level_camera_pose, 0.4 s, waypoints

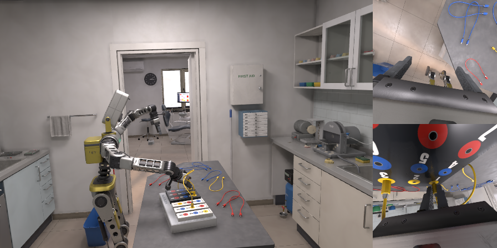R -9 587 1481, 47 69 55, -76 1 65, 11. L -242 391 2188, 24 97 4, 26 -2 -97, 110. Base. Camera 679, -1 15 99, 100 4 0
R498647620547569555424501565011 L440598797524597504526498403110 B500500500

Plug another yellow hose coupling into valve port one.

R498653620542576550423500564000
